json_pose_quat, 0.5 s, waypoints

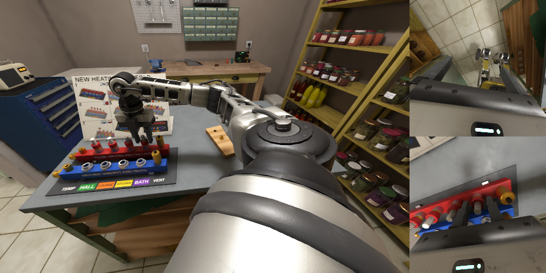R 479 -325 89, 0 0 -100, -88 -47 0, 39. L 305 264 318, 0 0 -100, 0 -100 0, 110. Base. Head -62 38. Camera 80 -76 426, 37 -69 -62, -88 -47 0
{"right": {"position": [0.479, -0.325, 0.089], "rotation": [0.002, 0.858, -0.513, -0.001], "gripper": 0.039}, "left": {"position": [0.305, 0.264, 0.318], "rotation": [0.000, 1.000, 0.000, 0.000], "gripper": 0.110}, "base": [0.000, 0.000, 0.000], "head": [-1.081, 0.669]}

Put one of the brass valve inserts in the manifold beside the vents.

{"right": {"position": [0.461, -0.345, 0.142], "rotation": [-0.001, 0.857, -0.516, 0.000], "gripper": 0.030}, "left": {"position": [0.306, 0.264, 0.318]}}
